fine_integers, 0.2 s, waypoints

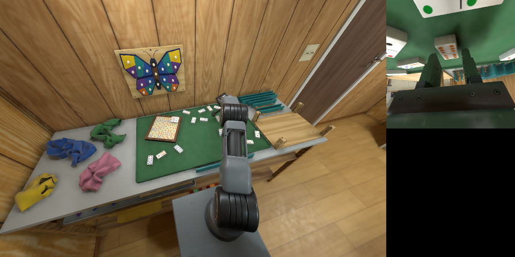R 614 -320 39, 0 -50 -87, 100 -1 0, 38. Base. Camera 16 144 689, 64 -19 -75, -28 -96 0
61397,-31976,3914,19349,19266,-5173,3760,0,0,0

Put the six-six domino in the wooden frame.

61376,-31984,3763,19318,19280,-5157,1960,4,0,-1
